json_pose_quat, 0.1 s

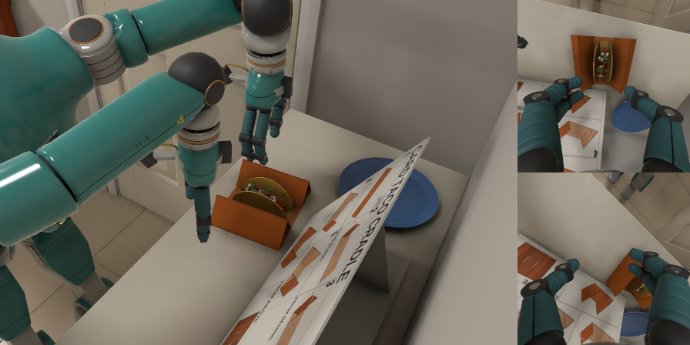R 441 113 126, -1 0 -100, -73 69 0, 72, tips 0 -45 145, 12 44 146, -12 44 146. L 443 284 158, 6 1 -100, -21 98 0, 59, tips 0 39 145, 12 -38 147, -12 -37 147. Base. Camera 797 -266 686, -41 61 -68, 81 59 5
{"right": {"position": [0.441, 0.113, 0.126], "rotation": [0.006, 0.396, -0.918, 0.000], "gripper": 0.072, "thumb": [0.000, -0.045, 0.145], "index": [0.012, 0.044, 0.146], "middle": [-0.012, 0.044, 0.146]}, "left": {"position": [0.443, 0.284, 0.158], "rotation": [0.031, -0.105, 0.994, 0.001], "gripper": 0.059, "thumb": [0.000, 0.039, 0.145], "index": [0.012, -0.038, 0.147], "middle": [-0.012, -0.037, 0.147]}, "base": [0.000, 0.000, 0.000]}

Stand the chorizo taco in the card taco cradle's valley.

{"done": true}
